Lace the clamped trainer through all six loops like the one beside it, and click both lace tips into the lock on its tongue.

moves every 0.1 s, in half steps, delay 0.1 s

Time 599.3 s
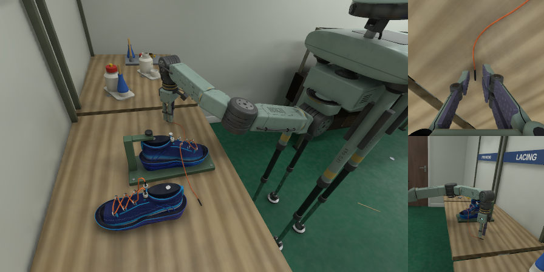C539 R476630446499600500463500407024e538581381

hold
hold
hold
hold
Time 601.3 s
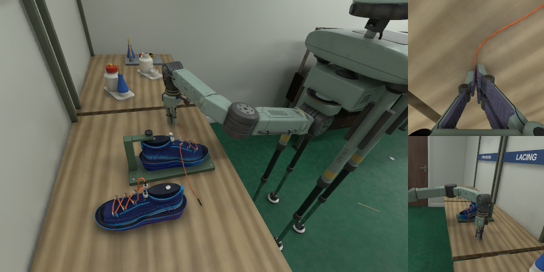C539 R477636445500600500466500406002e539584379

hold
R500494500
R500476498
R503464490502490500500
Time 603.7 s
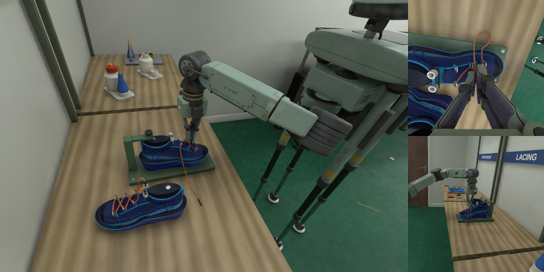C539 R501607384501600496591501542002e578562343

R516506484469562491500
R514506497472570499500
R513506505477574506500
R513504511479574508500
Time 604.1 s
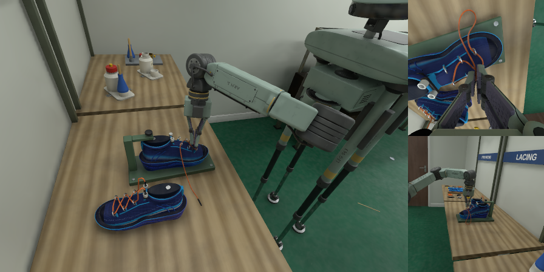C539 R504608381496597475600503496002e579559344

R513504513480570504500
R517508512490566497500
R521510510503562490500
R521510504519548488500
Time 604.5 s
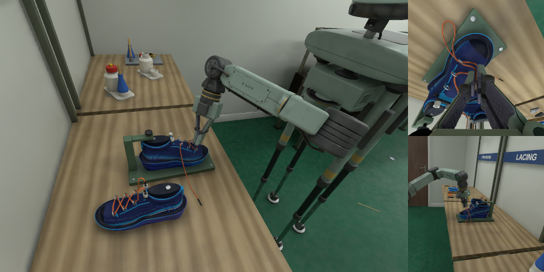C539 R508610384481594471584501447002e585560340

R514510501531534485500
R504506496536516476500e502538484
R491504493533504470500
R491502495520500478500
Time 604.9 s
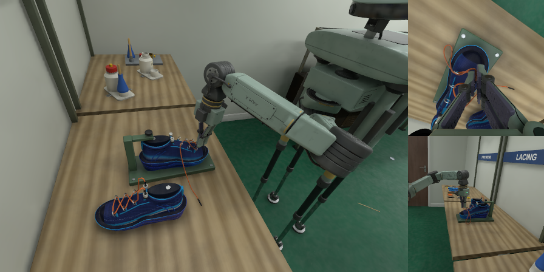C539 R510611383491600497572504431002e589569335

hold
R500498500500500500500
R500498500
hold
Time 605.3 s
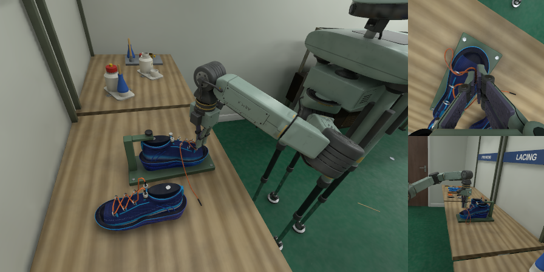C539 R509611383497600503572504431002e586571335

hold
hold
R500500502495500507500
R500500502487500511500
R500500504485500514500
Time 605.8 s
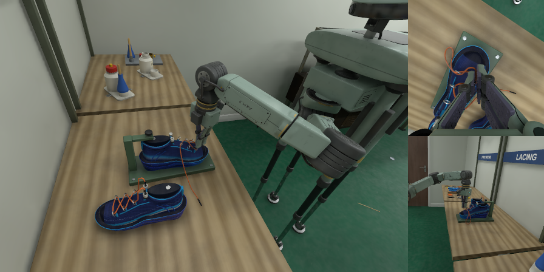C539 R509612383494600500572504431002e586571335

R500500504485498514500
R500500504485498514500
R500498504487500513500
R500500502493500509500
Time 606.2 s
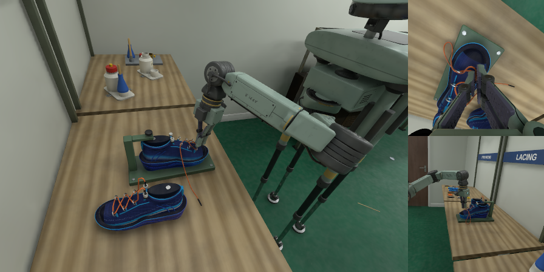C539 R509611384484598489572503431002e588567335

hold
hold
hold
R498498498
R494498497
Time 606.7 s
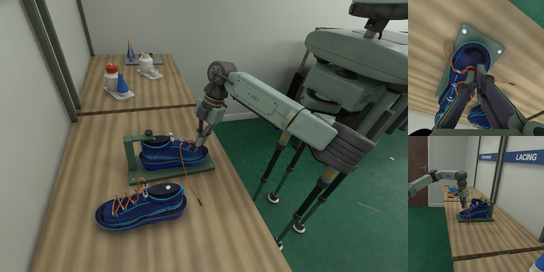C539 R509611384482597486572504431002e589567335

R492498497502498500500
R492496497506496497500
R491496495512492497500
R493498495516488496500
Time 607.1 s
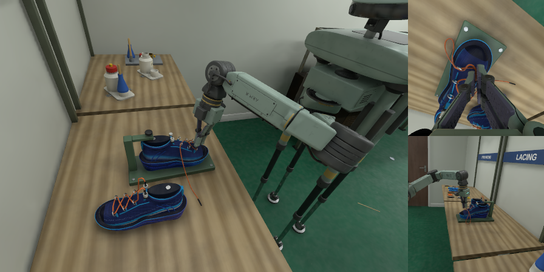C539 R508611383483598488573505432002e588567336

R494498497518486496500
R492496499520484496500
R492496497522480496500
R492498497524478495500
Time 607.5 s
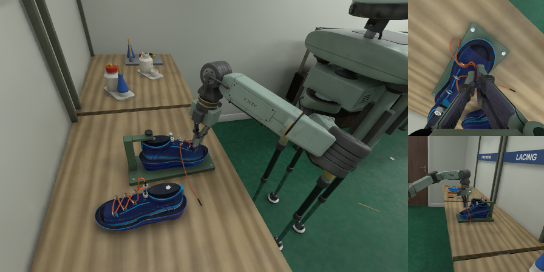C539 R506610382486599499580511441002e588570334

R494498497524476495500
R494498497522474500500
R494500499521472504500
R494500501519472504500
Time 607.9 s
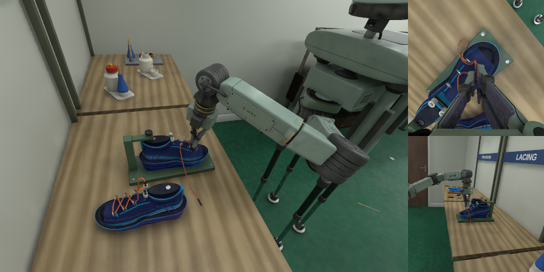C539 R504610382487598514589518459002e589574333

R494500499515470505500e523506490
R494502499511468507500
R492502497505468508500
R492502497501470506500
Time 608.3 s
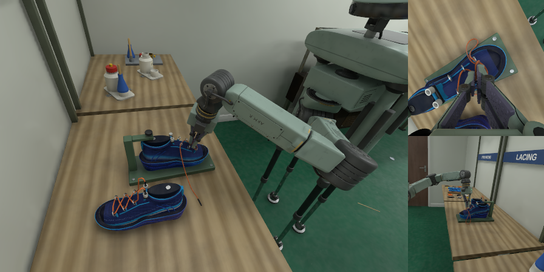C539 R503610382479595521595525482002e594576330

R492502499494474503500
R492504497486480497500
R492502499485488495500
hold
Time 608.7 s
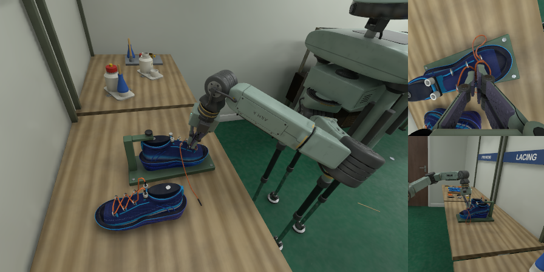C539 R502611381475596513597526500002e595572331

hold
hold
R498500500500500500510
R498498500500500500504
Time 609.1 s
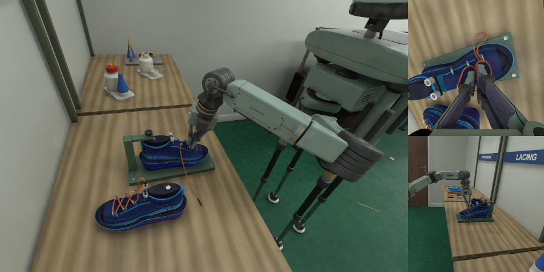C539 R502611381475596509597525501002e594570332

R500496500
R504492500
R506480497
R506466497
